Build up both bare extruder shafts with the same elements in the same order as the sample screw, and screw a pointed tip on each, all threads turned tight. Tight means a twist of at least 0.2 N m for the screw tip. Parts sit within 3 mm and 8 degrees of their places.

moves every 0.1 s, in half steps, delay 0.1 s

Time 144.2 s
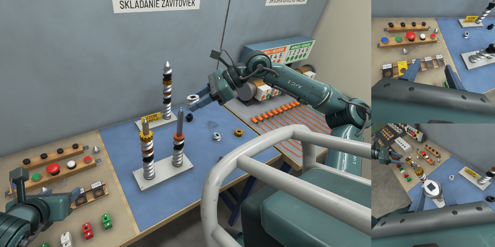C541 R510585374424565499499500600039e622578357 L429627322491564576599500511062e421608208

R460502501
R477516501
R491524499500498500500
R500526500
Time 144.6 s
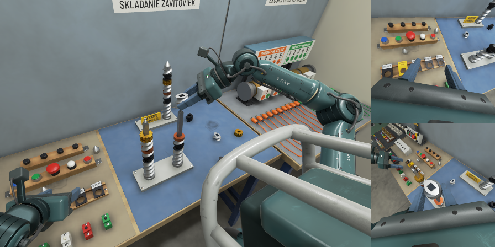C541 R503586374424565499499500600039e615575358 L429627322491564576599500511062e421608208

R502528499
R502530499e509506501
R500536500e509506501
R501560502
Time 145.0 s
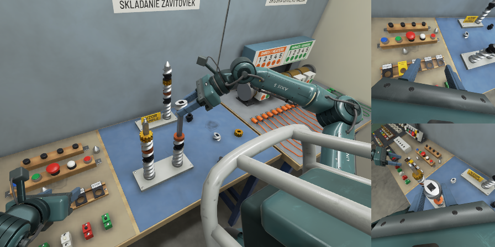C541 R503592374424565499499500600039e616577359 L429626322491564576599500511062e421608208

R500582500
R500590500
R500588500
R500564500
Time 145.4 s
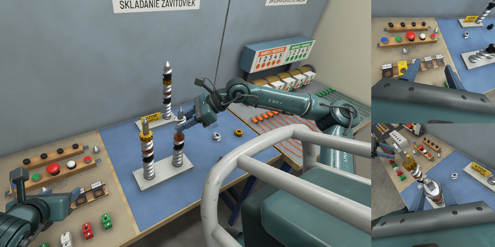C541 R503609374424565499499500600039e619582361 L429627322491564576599500511062e421608207

R500542500
R500518500
hold
hold
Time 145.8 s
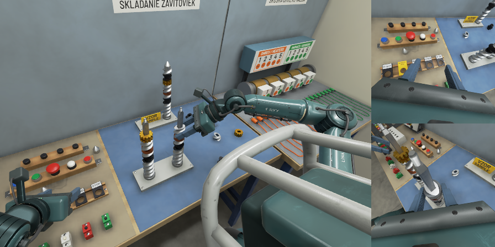C541 R503616374423564499499500600039e620586362 L429626322491564576599500511062e421608207

R500506500499500498523
hold
hold
hold
hold
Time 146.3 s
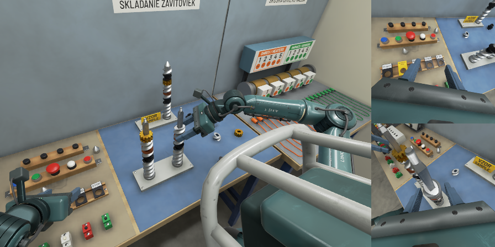C541 R503617374424565499499500600062e619586362 L429627322491564576599500511062e421608207

hold
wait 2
R522496502
R545494505e543510484
R571496516e560520478
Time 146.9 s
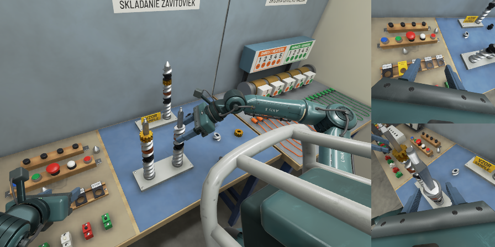C541 R505617374424565499499500600062e621587361 L429627322491564576599500511062e421608207

R584508530500498500500e567532474
R587522544500496500500
R580534553500494500500
R576540559
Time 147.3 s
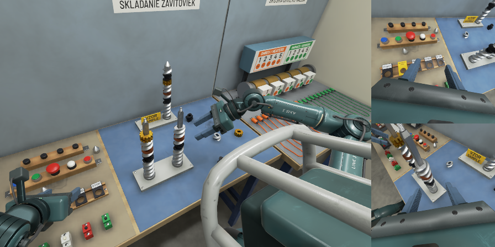C541 R524619382424565498497500600062e637595355 L429626322491564576599500511062e421608207

R574542560500496500500
R576542559500494500500
R576540559500494500500
R578538559500496500500
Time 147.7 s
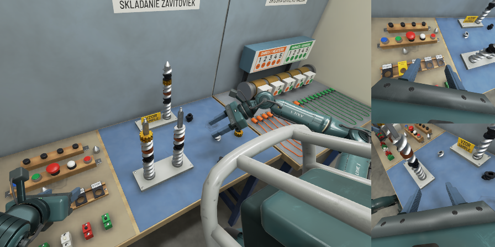C541 R538627393424564495494500600062e641601353 L429627322491564576599500511062e421608207

R579536556500496500500
R582536557500496500500e507508495
R581538560500494500500
R579538561502494499500
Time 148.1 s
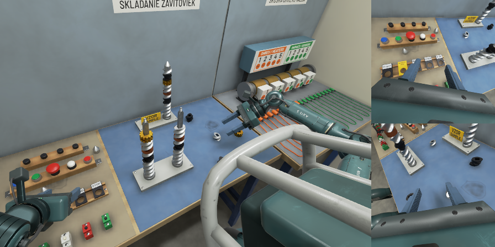C541 R555635405424564492490500600062e644605351 L429627322491564576599500511062e421609207

R577540561502494499500
R576538558
R570536555500496500500
R558528546
